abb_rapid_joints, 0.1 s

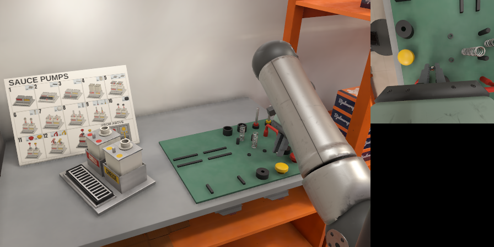R joints 4 60 -44 83 55 70 26, 560 -254 839, 0 26 -97, 100 0 0, 14. Torso joints 519. Camera -176 382 1458, 81 -32 -48, -37 -93 -1
MoveAbsJ [4.3,60.5,-44.2,82.5,54.6,69.5,26.1], vmax, fine, tool0;
g_MoveTo 14.0;
Set_torso [518.7];

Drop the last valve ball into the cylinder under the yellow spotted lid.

MoveAbsJ [2.0,56.5,-45.4,83.6,52.2,71.7,28.2], vmax, fine, tool0;
g_MoveTo 12.0;
